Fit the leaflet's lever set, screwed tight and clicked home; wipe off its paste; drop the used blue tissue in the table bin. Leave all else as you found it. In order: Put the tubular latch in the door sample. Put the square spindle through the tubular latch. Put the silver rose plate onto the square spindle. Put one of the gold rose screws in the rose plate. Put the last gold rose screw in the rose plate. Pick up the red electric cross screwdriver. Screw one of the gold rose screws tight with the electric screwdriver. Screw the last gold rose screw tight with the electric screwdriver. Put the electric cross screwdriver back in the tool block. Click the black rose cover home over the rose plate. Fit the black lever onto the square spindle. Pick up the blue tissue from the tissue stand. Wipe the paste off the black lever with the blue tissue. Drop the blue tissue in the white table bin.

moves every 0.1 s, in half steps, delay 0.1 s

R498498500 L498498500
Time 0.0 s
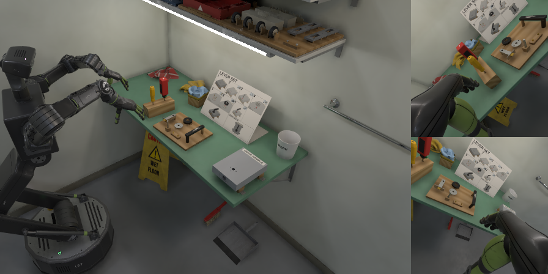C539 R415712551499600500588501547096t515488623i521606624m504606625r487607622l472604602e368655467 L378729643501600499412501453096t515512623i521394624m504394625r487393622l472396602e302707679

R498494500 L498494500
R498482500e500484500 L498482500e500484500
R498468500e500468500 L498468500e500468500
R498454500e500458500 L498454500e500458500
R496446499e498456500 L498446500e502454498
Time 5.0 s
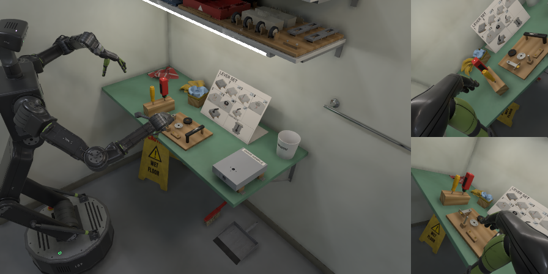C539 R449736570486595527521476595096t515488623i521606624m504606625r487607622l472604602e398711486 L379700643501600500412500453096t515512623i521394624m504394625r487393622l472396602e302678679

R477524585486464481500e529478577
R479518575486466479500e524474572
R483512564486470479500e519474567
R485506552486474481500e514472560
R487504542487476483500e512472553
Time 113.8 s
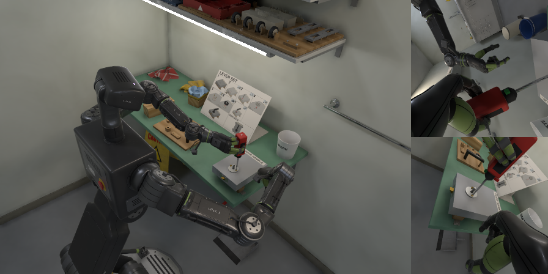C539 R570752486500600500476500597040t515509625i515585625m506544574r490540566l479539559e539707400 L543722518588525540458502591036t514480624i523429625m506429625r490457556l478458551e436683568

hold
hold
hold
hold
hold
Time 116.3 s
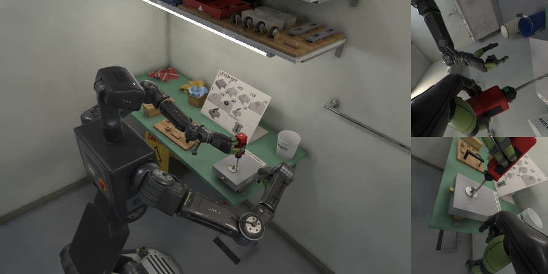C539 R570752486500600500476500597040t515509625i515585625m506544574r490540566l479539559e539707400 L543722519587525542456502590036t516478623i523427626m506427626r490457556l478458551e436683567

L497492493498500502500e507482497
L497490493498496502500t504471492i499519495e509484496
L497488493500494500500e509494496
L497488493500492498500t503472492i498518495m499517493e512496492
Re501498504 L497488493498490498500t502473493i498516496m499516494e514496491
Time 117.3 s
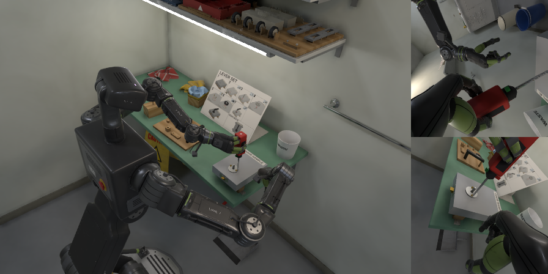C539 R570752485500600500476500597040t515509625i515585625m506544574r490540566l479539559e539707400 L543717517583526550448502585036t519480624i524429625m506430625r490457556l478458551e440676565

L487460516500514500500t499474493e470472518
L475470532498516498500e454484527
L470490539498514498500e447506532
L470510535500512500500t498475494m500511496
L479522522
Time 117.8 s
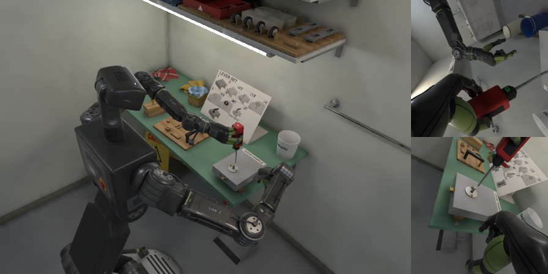C539 R570752486500600500476500597040t515509625i515585625m506544574r490540566l479539559e539707400 L538713524588526539459503591036t518480624i524429626m506429625r490457556l478458551e428674572

L490528508
L498522500
hold
Lt499476494i499511497m500510496
hold
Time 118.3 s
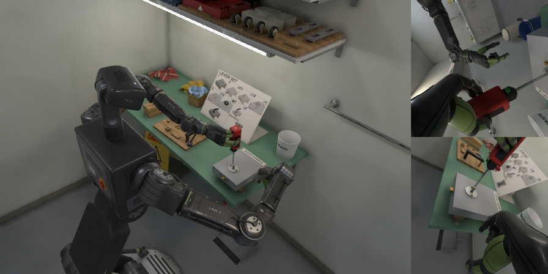C539 R570752486500600500476500597040t515509625i515585625m506544574r490540566l479539559e539707400 L538718525589526538460502592036t517481625i524429625m506429625r490457556l478458551e427679572

hold
L494500501502502500500t499475493i499512497m499511496
L494502501504502503500t499473493m499512496
L496504501t500472492i499513497
L496504499m499513496
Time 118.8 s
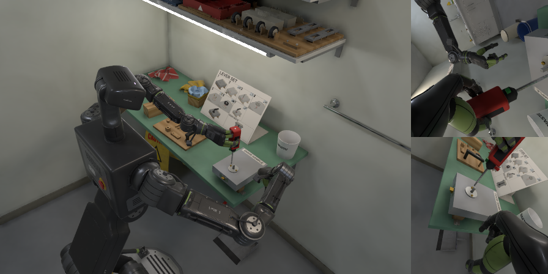C539 R570752486500600500476500597040t515509625i515585625m506544574r490540566l479539559e539707400 L537719526589527538461500592036t516480624i524429625m506429625r490457556l478458551e427678572

Li498513497
L496496501502500500500
Lt500474493
L496496499500500500500
hold
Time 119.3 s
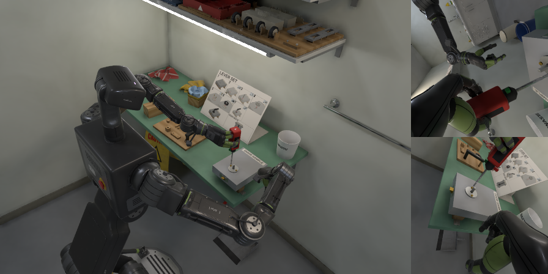C539 R570752486500600500476500597040t515509625i515585625m506544574r490540566l479539559e539707400 L537719526589527538461500592036t516480624i524429625m506429625r490457556l478458551e427678572

hold
L498500500t499475494i499512497m500512496
L498502500498500500500
L496504499
L496504501
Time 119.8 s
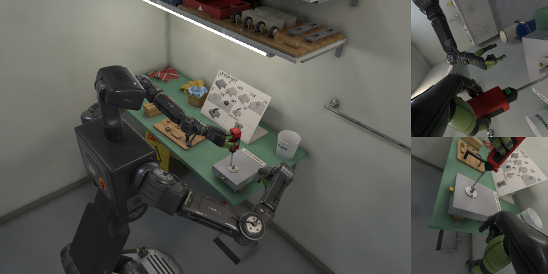C539 R570752486500600500476500597040t515509625i515585625m506544574r490540566l479539559e539707400 L537720525589527538461501592036t515480625i524429625m507429625r490457556l478458551e427680572

L496504501
L496508501
L496510501
L498512502500500500500t502476493
L498514502
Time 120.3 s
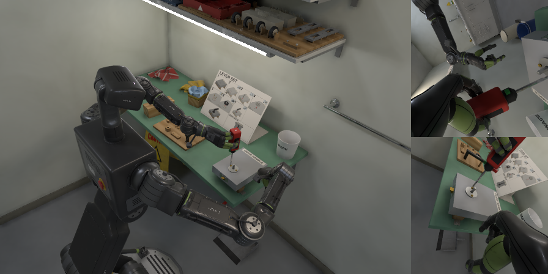C539 R570752486500600500476500597040t515509625i515585625m506544574r490540566l479539559e539707400 L537721525589526538461501592036t513480624i524429625m506429625r490457556l478458551e427682572

L496516501
L496518501t504472493i499513497m500513496
L495520503t505470492i499514497m500514495
Li499515496
hold
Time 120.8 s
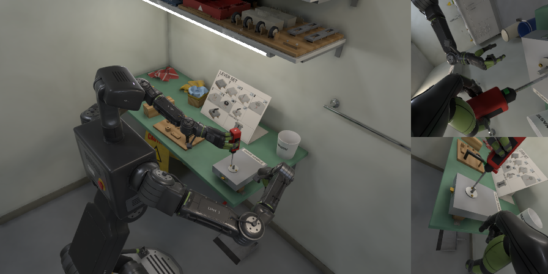C539 R570752486500600500476500597040t515509625i515585625m506544574r490540566l479539559e539707401 L537721525589525538461502592036t513480624i523429625m506429625r490457556l478458551e427683572

Lt505472492i499514496
Li499513497
L496518501t506473493m500513495
Lm500513496
hold
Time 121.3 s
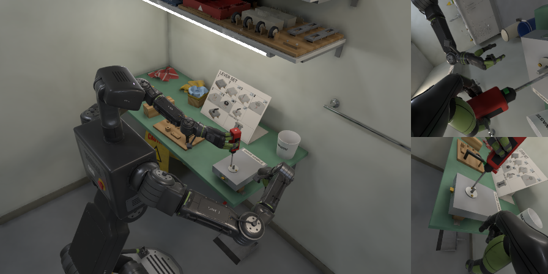C539 R570752486500600500476500597040t515509625i515585625m506544574r490540566l479539559e539707401 L537721525589525538461501592036t513480624i523429625m506429625r490457556l478458551e427683572

hold
hold
hold
hold
hold
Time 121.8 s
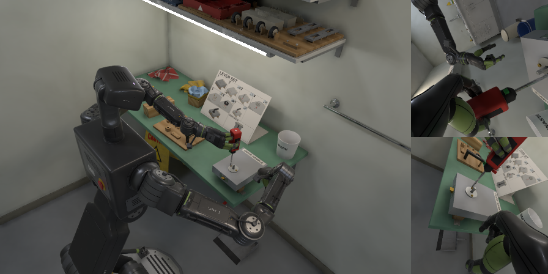C539 R570752486500600500476500597040t515509625i515585625m506544574r490540566l479539559e539707401 L537722525589525538461501592036t513480624i523429625m505429625r490457556l478458551e427683572

Lt507474493
hold
hold
hold
hold
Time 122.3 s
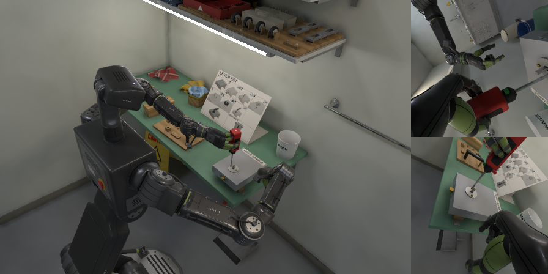C539 R570752486500600500476500597040t515509625i515585625m506544574r490540566l479539559e539707400 L537722525589525538461501592036t514480624i523429625m506429625r490457556l478458551e427683572

hold
hold
hold
hold
hold
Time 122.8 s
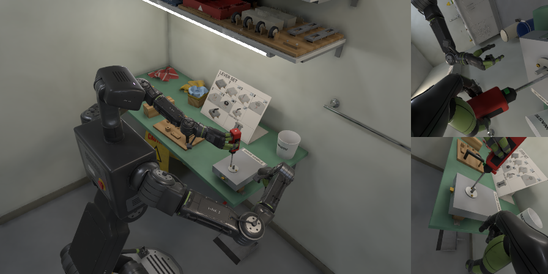C539 R570752486500600500476500597040t515509625i515585625m506544574r490540566l479539559e539707400 L537722525589525538461501592036t514480624i523429625m506429625r490457556l478458551e427683572

hold
hold
hold
hold
hold
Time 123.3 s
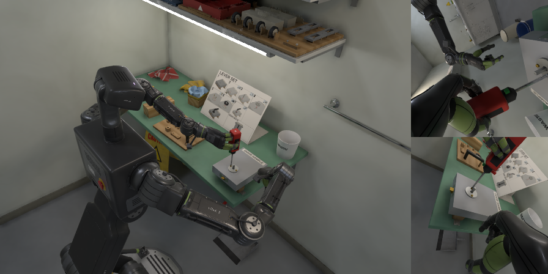C539 R570752486500600500476500597040t515509625i515585625m506544574r490540566l479539559e539707400 L537722526589526538461501592036t515480624i523429625m506429625r490457556l478458551e427683572

hold
hold
hold
hold
hold
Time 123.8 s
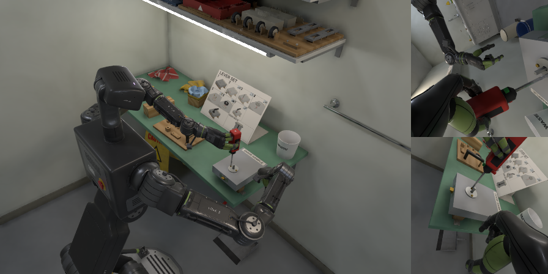C539 R570752486500600500476500597040t515509625i515585625m506544574r490540566l479539559e539707400 L537722526589526539460501592036t515479624i523428626m506428626r490457556l478458551e427683572

hold
Lt504475494i499516496m500515494
hold
Lt504475494i499519495m500517493
L496506499500504502500
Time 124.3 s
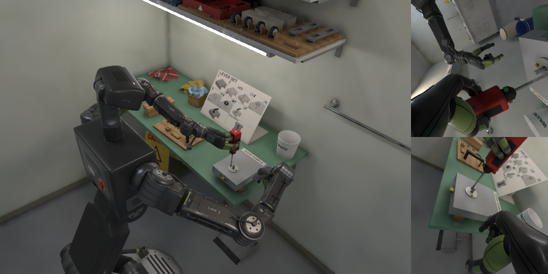C539 R570752486500600500476500597040t515509625i515585625m506544574r490540566l479539559e539707400 L537722526588526540459501591036t516478623i523427626m506427626r490457556l478458551e428683572

L496498497500502502500
L496494497500498502500t503474493m500518492
L496492497498496502500
L497490495498494500500
L497490495500490500500
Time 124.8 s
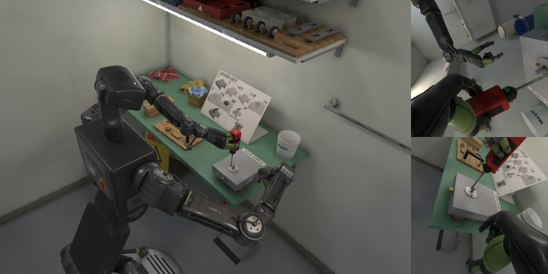C539 R570752486500600500476500597040t515509625i515585625m506544574r490540566l479539559e539707400 L537722526585527545453501588036t517479624i524428626m507428626r490457556l478458551e430681571

L497490495500490498500
Re501502504 L497490495500488498500t501474493i497516495m499515494e518492489
L496488497
L496482499t500474493i498514496m498513495
L496470499
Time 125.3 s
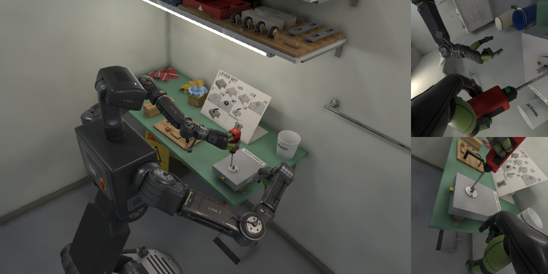C539 R570752486500600500476500597040t515509625i515585625m506544574r490540566l479539559e539707400 L537720525581527551447500585036t517480624i524429625m507429625r490457556l478458551e433678570

L496454501t500472493
L487444514498496500500t500472492m500513495
L474448538500488500500
L459464561500482500500e456468518
L447484579500476500500e449486520
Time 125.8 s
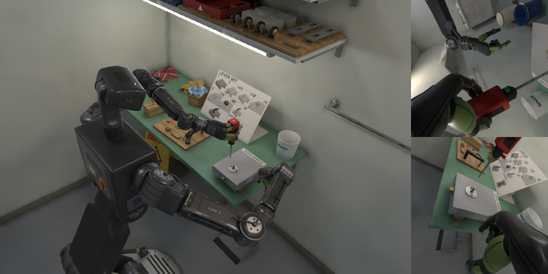C539 R570752486500600500476500597040t515509625i515585625m506544574r490540566l479539559e539707400 L533708533578527557441500580036t517480624i524429625m507429624r490457556l478458551e426669572

L441498588500472500500e445498521
L441504590500472500500t499473493e443502519
L443502588500472500500e443502517
L443500588500472500500e442502515
L443498588502472498500e445504511
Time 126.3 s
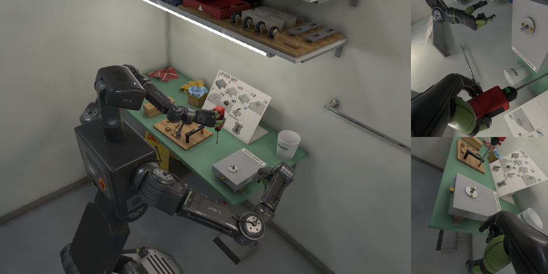C539 R570752486500600500476500597040t515509625i515585625m506544574r490540566l479539559e539707400 L517709557560527575422501563036t516481624i524429625m507429624r490457556l478458551e410669577

L441502588502472500500e445506509
L441500590500472500500e448504506
L443500590500472500500i498513497m499512496
L443502588500472500500
L443502588500472500500
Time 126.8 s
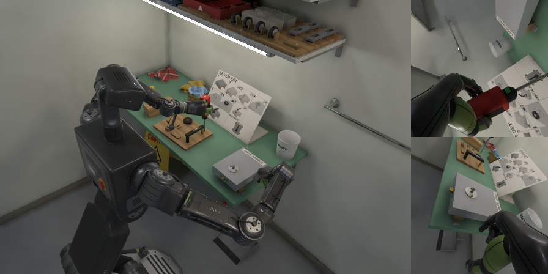C539 R570752486500600500476500597040t515509625i515585625m506544574r490540566l479539559e539707400 L502710582539527588409500541036t516481624i524429625m506429624r490457556l478458551e395671579

L443500588500470500500e459502500
L443500588500470500500e464498499
L445500589500472500500e468502498
L445500589500472500500e470504498
L445500589500472500500e478506498
